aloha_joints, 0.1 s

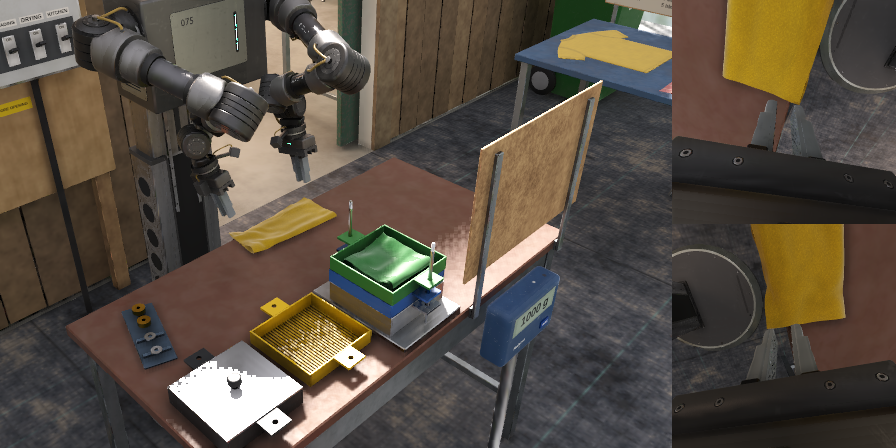R joints 80 -14 -140 140 -74 -59 155, 257 -86 74, 24 21 -95, 97 1 25, 18. L joints 83 -13 -146 144 -76 -53 162, 270 169 78, 24 0 -97, -97 -1 -24, 18. Torso joints 828. Base. Camera 1528 -982 1049, -58 60 -55, 71 70 1
[1.440, -0.224, -2.556, 2.512, -1.334, -0.927, 2.821, 0.16, 1.392, -0.242, -2.437, 2.446, -1.297, -1.032, 2.700, 0.16, 0.828, 0.000, 0.000, 0.000]

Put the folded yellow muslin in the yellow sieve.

[1.449, -0.227, -2.543, 2.510, -1.332, -0.907, 2.805, 0.19, 1.385, -0.194, -2.408, 2.445, -1.275, -1.025, 2.646, 0.19, 0.828, 0.000, 0.000, 0.000]
